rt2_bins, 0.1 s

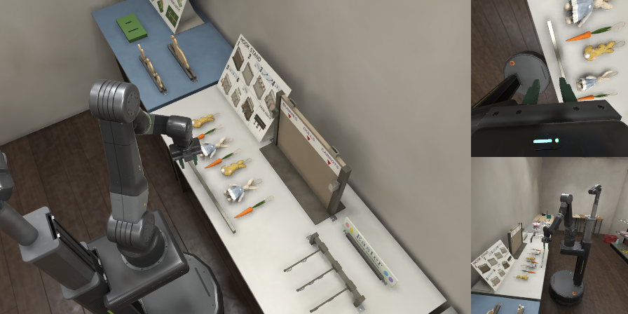R 341 217 184, -1 0 -100, 98 -19 -1, 40. Base. Camera 141 -625 1456, 24 51 -83, 87 -49 -4

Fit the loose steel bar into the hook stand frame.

0 137 124 120 128 128 139 162 128 128 128
